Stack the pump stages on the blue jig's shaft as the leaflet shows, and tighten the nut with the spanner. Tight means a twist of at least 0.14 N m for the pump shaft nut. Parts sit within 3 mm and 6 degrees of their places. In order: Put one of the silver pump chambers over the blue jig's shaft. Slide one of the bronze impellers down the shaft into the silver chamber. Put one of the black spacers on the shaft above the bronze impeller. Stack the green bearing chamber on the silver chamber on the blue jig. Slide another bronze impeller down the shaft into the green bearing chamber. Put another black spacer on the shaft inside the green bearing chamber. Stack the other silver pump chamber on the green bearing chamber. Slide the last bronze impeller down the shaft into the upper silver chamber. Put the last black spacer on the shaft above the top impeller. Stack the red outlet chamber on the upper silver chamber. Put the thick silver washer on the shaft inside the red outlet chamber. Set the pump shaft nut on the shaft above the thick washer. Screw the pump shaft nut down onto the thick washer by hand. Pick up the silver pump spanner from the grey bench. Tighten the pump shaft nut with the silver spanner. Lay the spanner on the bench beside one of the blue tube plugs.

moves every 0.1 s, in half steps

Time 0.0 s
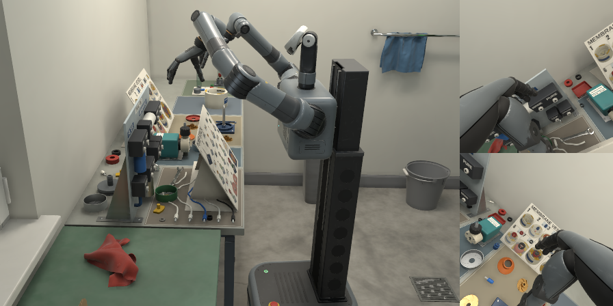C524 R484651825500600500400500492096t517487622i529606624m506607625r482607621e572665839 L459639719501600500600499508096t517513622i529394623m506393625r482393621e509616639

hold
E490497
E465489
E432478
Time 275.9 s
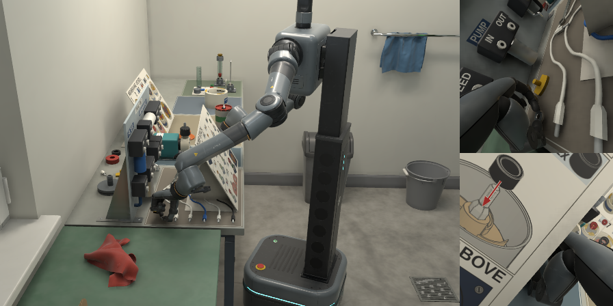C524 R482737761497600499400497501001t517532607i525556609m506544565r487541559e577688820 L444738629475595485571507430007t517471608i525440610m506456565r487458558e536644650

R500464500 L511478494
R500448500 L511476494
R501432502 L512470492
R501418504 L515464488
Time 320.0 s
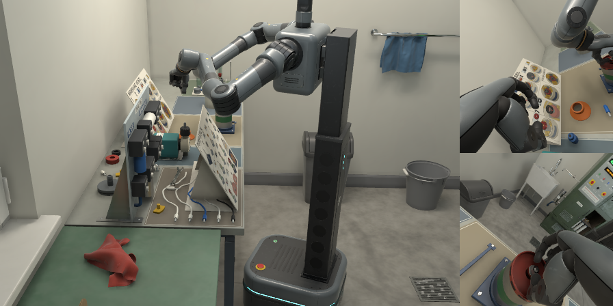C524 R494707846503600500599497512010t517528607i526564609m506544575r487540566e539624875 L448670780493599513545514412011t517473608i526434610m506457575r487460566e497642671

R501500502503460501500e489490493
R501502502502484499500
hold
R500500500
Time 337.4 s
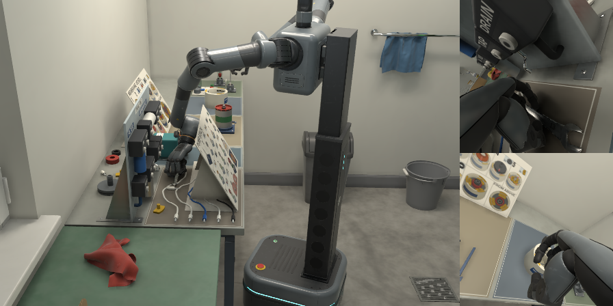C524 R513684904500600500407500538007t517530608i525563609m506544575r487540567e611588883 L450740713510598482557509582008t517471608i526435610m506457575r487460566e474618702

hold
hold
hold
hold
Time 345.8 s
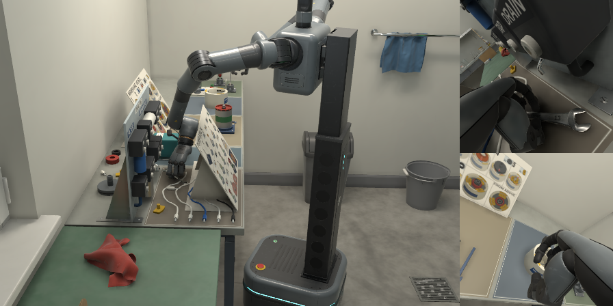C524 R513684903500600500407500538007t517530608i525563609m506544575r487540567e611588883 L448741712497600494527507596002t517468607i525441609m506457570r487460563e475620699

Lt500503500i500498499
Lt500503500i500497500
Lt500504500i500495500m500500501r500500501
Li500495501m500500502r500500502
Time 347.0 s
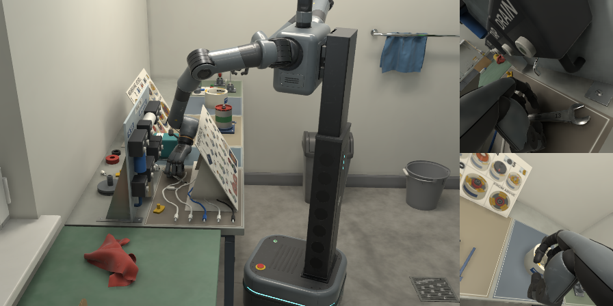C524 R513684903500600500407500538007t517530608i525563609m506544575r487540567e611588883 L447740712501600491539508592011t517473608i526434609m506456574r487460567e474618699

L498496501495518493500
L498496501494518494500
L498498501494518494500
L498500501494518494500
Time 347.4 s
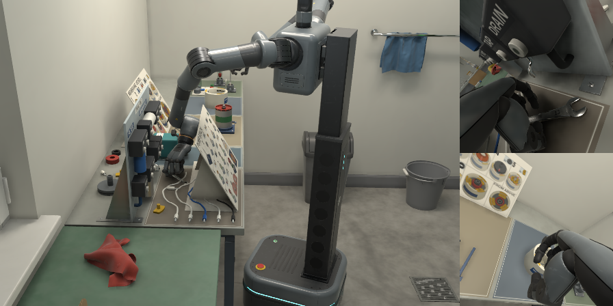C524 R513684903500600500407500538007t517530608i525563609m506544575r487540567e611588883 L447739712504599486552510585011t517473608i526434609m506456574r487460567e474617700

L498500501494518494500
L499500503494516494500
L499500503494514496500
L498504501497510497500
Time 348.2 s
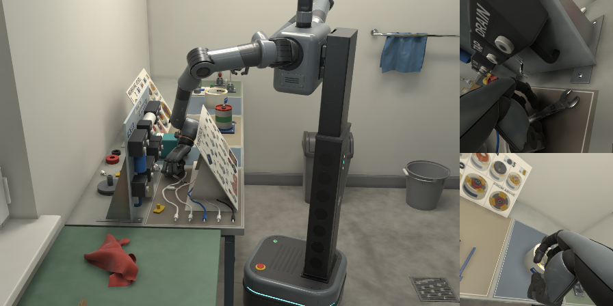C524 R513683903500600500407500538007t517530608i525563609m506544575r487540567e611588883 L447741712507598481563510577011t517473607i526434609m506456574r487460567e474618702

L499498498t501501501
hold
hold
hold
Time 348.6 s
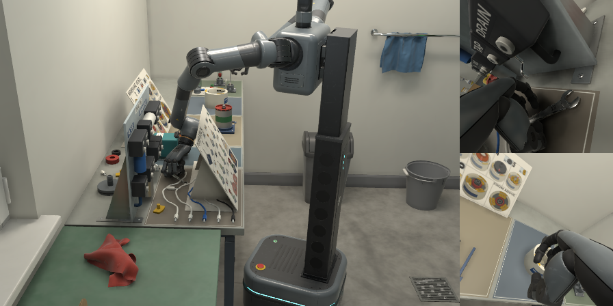C524 R513684903500600500407500538007t517530608i525563609m506544575r487540567e611588883 L447741712507598481563510577011t517473607i526434609m506456574r487460567e474618702

hold
Lt500497500i500503500
Lt500495500i500505500
hold
Li500505500
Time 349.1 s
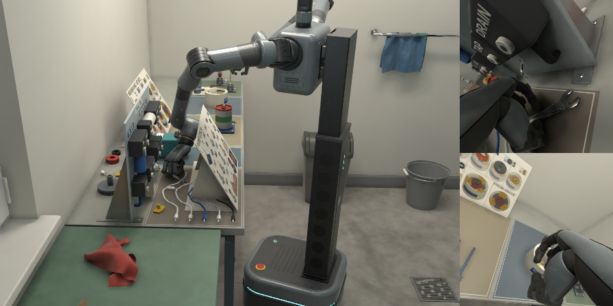C524 R513684903500600500407500538007t517530608i525563609m506544575r487540567e611588883 L447741712507598481562510577006t517470607i525438609m506456574r487460567e474618702

Li500505500
Lt500499500i500505500
Lt500498500i500505500
Lt500497500i500505500
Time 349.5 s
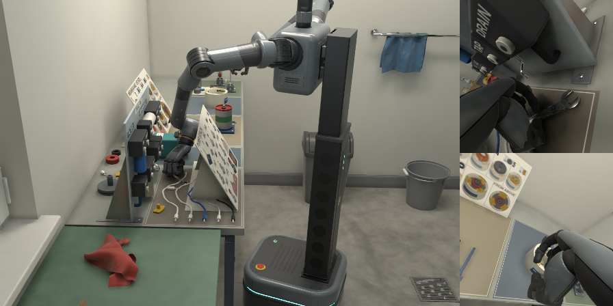C524 R513684903500600500407500538007t517530608i525563609m506544575r487540567e611588883 L447740712507598481562511577001t517468608i525444610m506456574r487460567e474618702

Lt500499499i500502498
Lt501497498i500503497m500500499r500500498
Li500503497m500500497r500500497
Lt501494498i500506497
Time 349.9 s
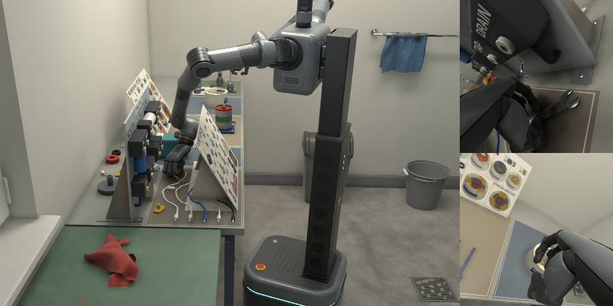C524 R513684903500600500407500538007t517530608i525563609m506544575r487540567e611588883 L447741712507598481562510577001t517468607i525444609m506456573r487460565e474618702

Lm500500497r500500497
Lt501493498i500507497m500500497r500500497
Lm500500497
L500500500t501492497i499508496m500500497r500500497
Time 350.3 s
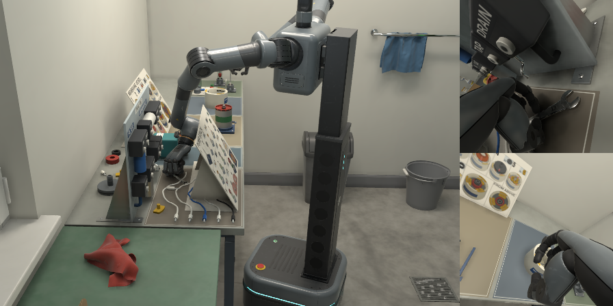C524 R513684903500600500407500538007t517530608i525563609m506544575r487540567e611588883 L447740712507598481562511577001t517468608i525444609m506456569r487460561e474618702

L500496500
L500490500t501491496i499509495m500500497r500499498
L500486500
L500484500t502490496i499510494m500500497r500499498
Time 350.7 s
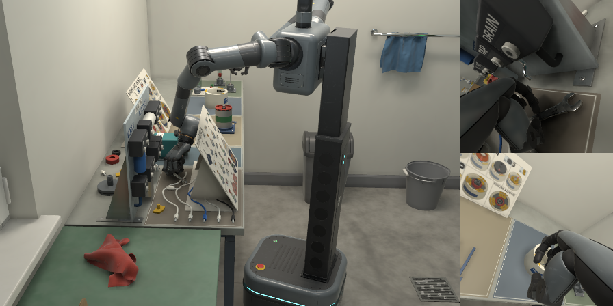C524 R513684903500600500407500538007t517530608i525563609m506544575r487540567e611588883 L447738712507598481563510577001t516468608i525444610m506456566r487459559e474616701

L501482502
L499482504
L500484506m500499499r500499499
L502486506
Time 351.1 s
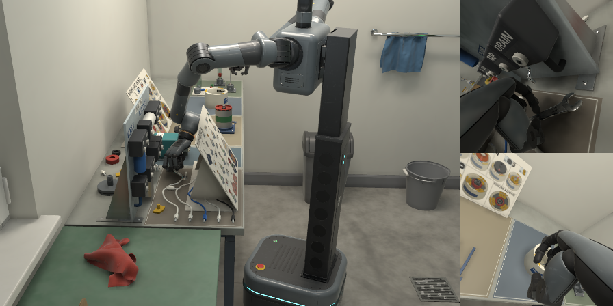C524 R513684903500600500407500538007t517530608i525563609m506544575r487540567e611588883 L447735713507598481562510577001t517468608i525444610m506456564r487458557e474614700

hold
L500496500
hold
hold
L504498505500494500500
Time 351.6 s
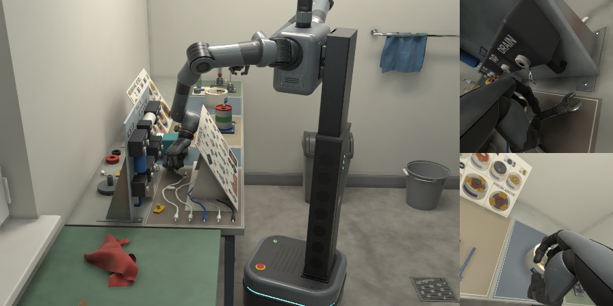C524 R513684903500600500407500538007t517530608i525563609m506544575r487540567e611588883 L447734713507598481562510577001t517468608i525444610m506455564r486458557e474613700

L508498510498488501500
L511496513497482499500
L514494516499478498500
L515492520499476498500
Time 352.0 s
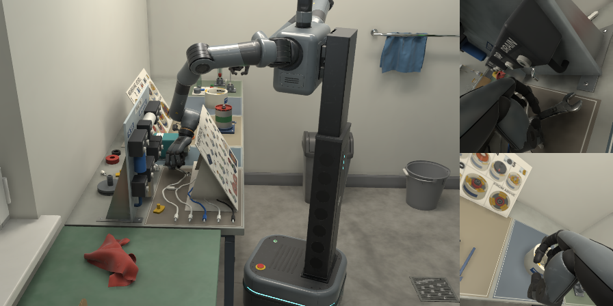C524 R513684903500600500407500538007t517530608i525563609m506544575r487540567e611588883 L448733715509598481554511583001t517468608i525444610m506455564r486458557e473614702

L515490520499476498500
L514486521499476498500
L514484523499478498500
L513480525499482498500
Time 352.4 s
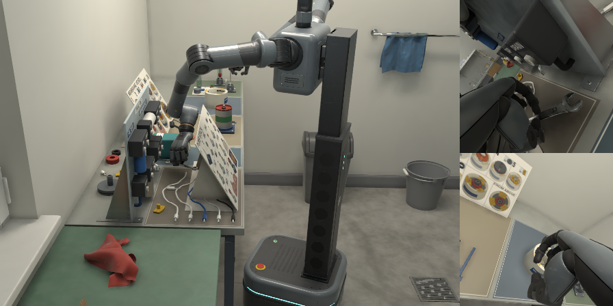C524 R513684903500600500407500538007t517530608i525563609m506544575r487540567e611588883 L452731720514597482538511592001t517468608i525444610m506455564r486458557e473615704

L510474524499484498500
L508470523499490498500
L503466522499496498500
L498462520497502499500
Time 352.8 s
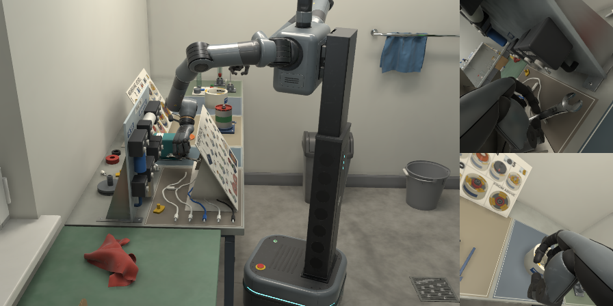C524 R513684903500600500407500538007t517530608i525563609m506544575r487540567e611588883 L454724726516597483529511595001t517468608i525444610m506455564r486458557e473613705

L496458518497508499500
L496456518499512498500
L494452519499514498500
L491450522500516500500
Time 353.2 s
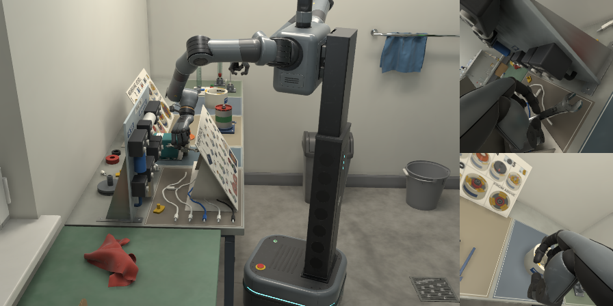C524 R513684903500600500407500538007t517530608i525563609m506544575r487540567e611588883 L453716729516597481535512593001t517468608i525444610m506455564r486458557e473607705

L489448523500518500500
L490446525500516500500
L491446529500514500500
L494448532500510500500
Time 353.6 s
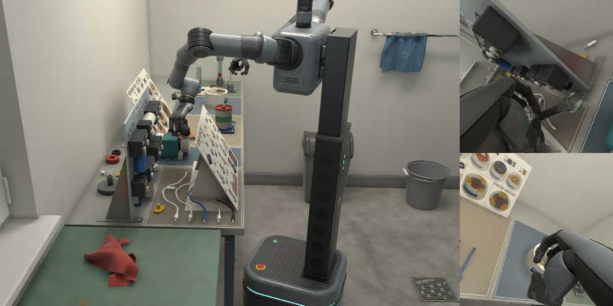C524 R513684903500600500407500538007t517530608i525563609m506544575r487540567e611588883 L450704735514597480547512588001t517468608i525444610m506455564r486458557e474599705

L496452537503504501500
L498454543503496503500
L499452545503490503500
L496444537503492503500
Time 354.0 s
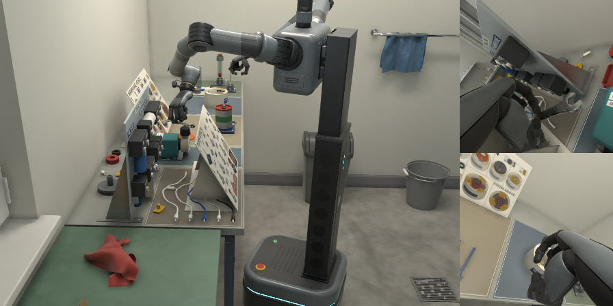C524 R513684903500600500407500538007t517530608i525563609m506544575r487540567e611588883 L450694743512597481547511587001t517468608i525444610m506455564r486458557e474595708

L494440525e507468508
L492440513501502502500
L494446506500504500500
L494462502500504500500
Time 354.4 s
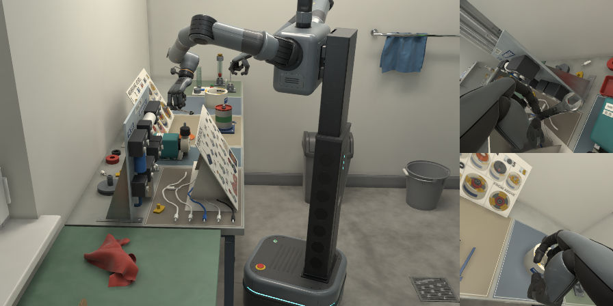C524 R513684904500600500407500538007t517530608i525563609m506544575r487540567e611588883 L448681749510598482546511588001t517468608i525444610m506455564r486458557e476588708

L496478501
L496490501500502500500
L498496501
hold
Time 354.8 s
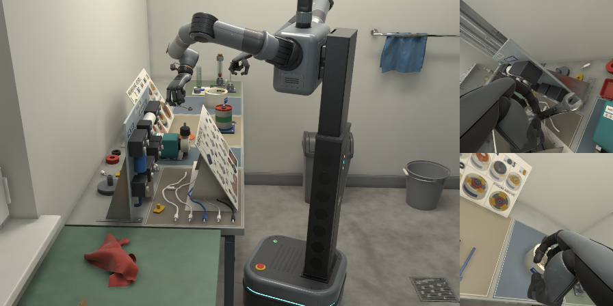C524 R513684903500600500407500538007t517530608i525563609m506544575r487540567e611588883 L447677749510598482548511587001t517468608i525444610m506455564r486458557e476587707

hold
L506506513t503490496i499511493r500499499
L510516530
L519526555
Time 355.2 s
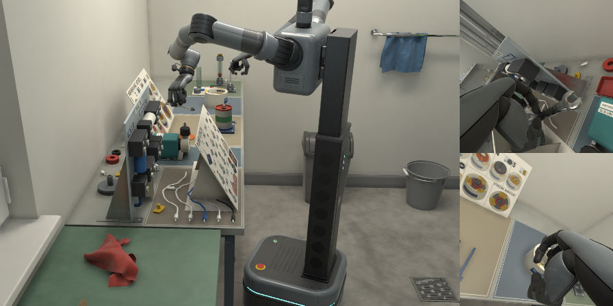C524 R513683903500600500407500538007t517530608i525563609m506544575r487540567e611588883 L448678752510598482548511587001t517468608i525444610m506455564r486457556e476588710

L526532574500498500500
L530532574500484500500
L528526562501468502500
L524518545501452502500e498528556
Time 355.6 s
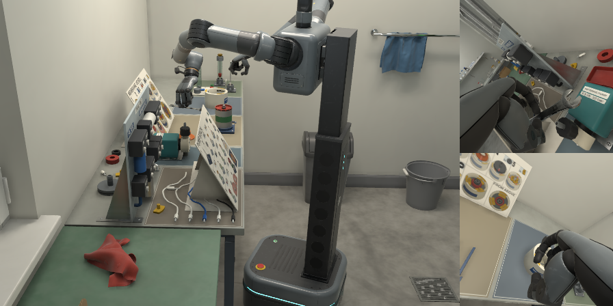C524 R513684904500600500407500538007t517530608i525563609m506544575r487540567e611588883 L455685768513598484532511594002t518468609i525445609m506455564r486457556e473596724

L520512533501440502500e501522546
L518508528501436502500e500528530
L519506525501434502500e498532513
L521504524501434502500e498532505
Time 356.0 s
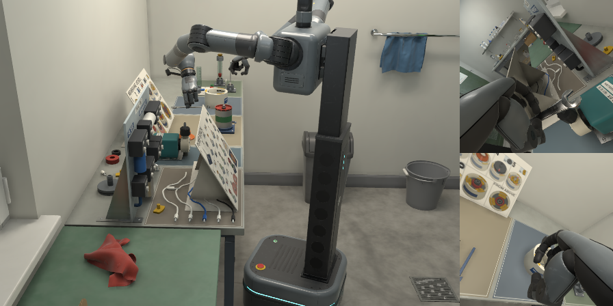C524 R513684904500600500407500538007t517530608i525563609m506544575r487540567e611588883 L459687775517598491483512598002t518468609i525445609m506455564r486457556e473602732

L521502523501434502500e497528499
L522502520501434502500
L524502519501434502500
L522502520501434502500
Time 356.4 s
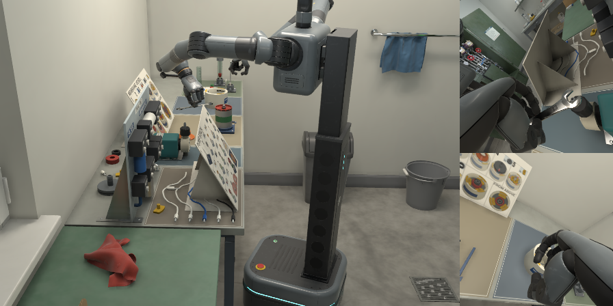C524 R513684904500600500407500538007t517530608i525563609m506544575r487540567e611588883 L463688779518598498443512581002t518468609i525445609m506455564r486457556e472608730

L522502520500434500500
L522504520498434501500
L522504520498434501500
L521506518500434500500
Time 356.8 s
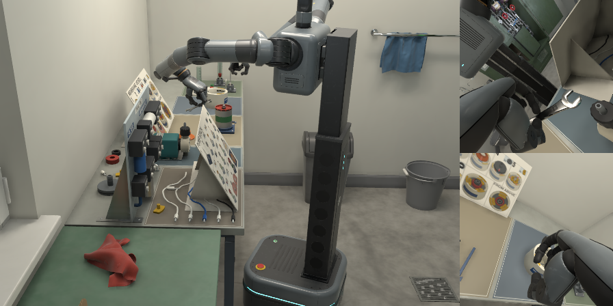C524 R513684904500600500407500538007t517530608i525563609m506544575r487540567e611588883 L468689784516599505411512543002t518468609i525445609m506455564r486457556e471612724

L521506518500434500500
L521506518500434500500
L522508520500434500500
L522508520498434501500
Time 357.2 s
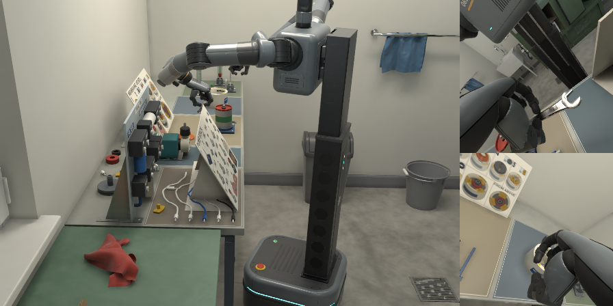C524 R513684903500600500407500538007t517530608i525563609m506544575r487540567e611588883 L473690790511599511401512488002t518468609i525445609m506455564r486457556e472614712

L520508521498434501500
L520508521500434500500
L520510521502434499500t502488494i499509494
L520510521500434500500
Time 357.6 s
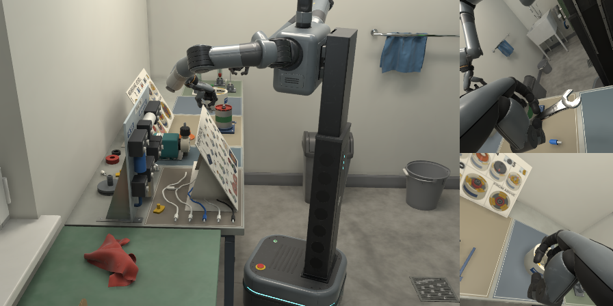C524 R513684903500600500407500538007t517530608i525563609m506544575r487540567e611588883 L477692794505599514420512441002t518468609i525445609m506455564r486457556e474614701

L520510521500434500500
L522512522500434500500
L522514522500434500500
L521512523502434499500
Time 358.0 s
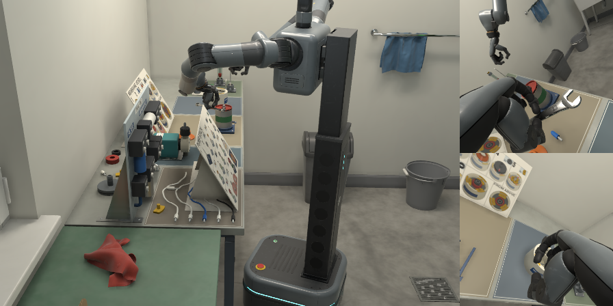C524 R513684903500600500407500538007t517530608i525563609m506544575r487540567e611588883 L481695799499599513459511410002t518468609i525445609m506455564r486457556e475611695

L521514523502434499500
L521516524502436499500
L521516524501436497500e495392614
L515518520501434497500e505410625
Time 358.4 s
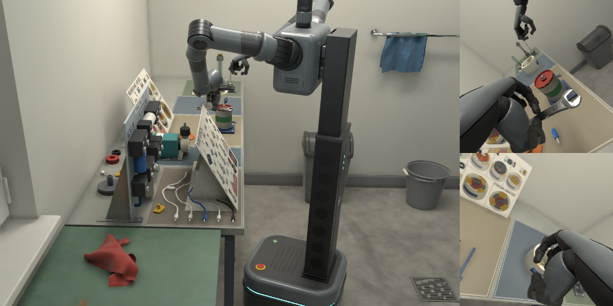C524 R513683903500600500407500538007t517530608i525563609m506544575r487540567e611588883 L485698804496599513500513401002t518468609i525445609m506455564r486457556e474594710

L510522516500432500500e507458606
L511526513501432502500e497510571
L512528511500434500500e490552544
L512532511500434500500e488582532
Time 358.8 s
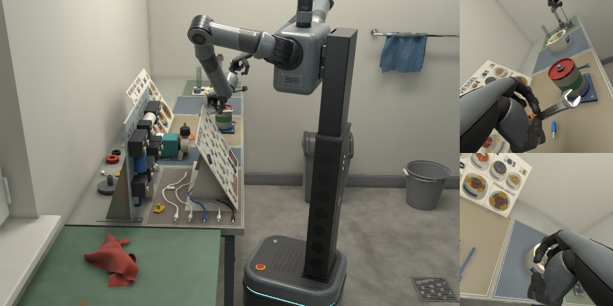C524 R513684903500600500407500538007t517530608i525563609m506544575r487540567e611588883 L487704807490599508554513417002t518468609i525445609m506455564r486457556e474594726

L510534511500434500500
L512534511502434499500
L511534513502434499500e506572559
L510538509502432499500e513572557
